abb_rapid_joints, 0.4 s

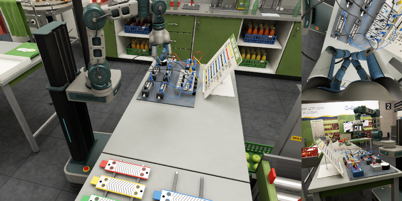R joints 59 -82 -4 96 1 85 45, 444 -21 1110, 6 2 -100, 91 -40 5, 10, tips 0 -19 155, 11 0 152, 0 10 152, -18 0 155. Torso joints 567. Base. Camera 563 -1046 1584, -13 80 -59, 99 16 -1
MoveAbsJ [59.1,-81.7,-4.0,95.5,1.5,84.5,44.9], vmax, fine, tool0;
g_MoveTo 10.4;
Set_thumb [0.0,-19.1,155.2];
Set_index [10.6,0.0,151.8];
Set_middle [0.0,10.4,151.8];
Set_ring [-17.9,0.0,154.8];
Set_torso [566.8];
Set_base [0.0,0.0,0.0];

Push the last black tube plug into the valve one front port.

MoveAbsJ [54.1,-78.9,2.2,88.6,-6.7,89.6,37.5], vmax, fine, tool0;
g_MoveTo 0.6;
Set_thumb [0.0,-11.1,151.2];
Set_index [5.8,0.0,148.7];
Set_middle [0.0,5.5,148.6];
Set_ring [-5.1,-2.0,148.1];
